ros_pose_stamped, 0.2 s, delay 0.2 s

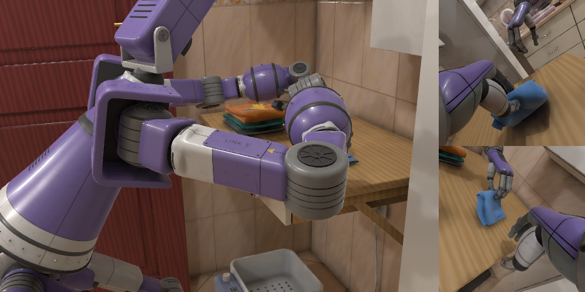R 539 -63 881, 13 10 -99, 81 57 17, 43, tips 15 18 124, 21 76 125, 4 76 125, -13 76 122. L 632 129 859, 3 -37 -93, -8 93 -37, 8, tips 18 -39 122, 21 -62 125, 4 -61 125, -13 -56 122. Base. Camera 19 -978 1268, 25 91 -33, 96 -28 -5
right_pose: {position: {x: 0.5388, y: -0.0631, z: 0.8814}, orientation: {x: 0.459, y: 0.884, z: 0.076, w: 0.036}}
right_gripper: {position: 0.0430}
right_thumb: {thumb_x: 0.0150, thumb_y: 0.0179, thumb_z: 0.1241}
right_index: {index_x: 0.0211, index_y: 0.0757, index_z: 0.1252}
right_middle: {middle_x: 0.0036, middle_y: 0.0760, middle_z: 0.1253}
right_ring: {ring_x: -0.0126, ring_y: 0.0757, ring_z: 0.1219}
left_pose: {position: {x: 0.6325, y: 0.1291, z: 0.8586}, orientation: {x: -0.040, y: 0.982, z: -0.187, w: 0.008}}
left_gripper: {position: 0.0077}
left_thumb: {thumb_x: 0.0181, thumb_y: -0.0390, thumb_z: 0.1221}
left_index: {index_x: 0.0209, index_y: -0.0622, index_z: 0.1254}
left_middle: {middle_x: 0.0044, middle_y: -0.0611, middle_z: 0.1254}
left_ring: {ring_x: -0.0127, ring_y: -0.0564, ring_z: 0.1221}
base: {forward: 0.0000, left: 0.0000, turn_left: 0.000}

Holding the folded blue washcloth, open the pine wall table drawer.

right_pose: {position: {x: 0.5388, y: -0.0632, z: 0.8813}, orientation: {x: 0.459, y: 0.884, z: 0.076, w: 0.036}}
right_thumb: {thumb_x: 0.0152, thumb_y: 0.0184, thumb_z: 0.1242}
right_index: {index_x: 0.0211, index_y: 0.0749, index_z: 0.1252}
right_middle: {middle_x: 0.0037, middle_y: 0.0754, middle_z: 0.1253}
right_ring: {ring_x: -0.0125, ring_y: 0.0753, ring_z: 0.1219}
left_pose: {position: {x: 0.6284, y: 0.1307, z: 0.8890}, orientation: {x: -0.041, y: 0.972, z: -0.232, w: 0.007}}
left_gripper: {position: 0.0000}
left_thumb: {thumb_x: 0.0171, thumb_y: -0.0550, thumb_z: 0.1162}
left_index: {index_x: 0.0203, index_y: -0.0483, index_z: 0.1204}
left_middle: {middle_x: 0.0043, middle_y: -0.0553, middle_z: 0.1227}
left_ring: {ring_x: -0.0125, ring_y: -0.0562, ring_z: 0.1217}
base: {forward: 0.0002, left: 0.0001, turn_left: 0.000}
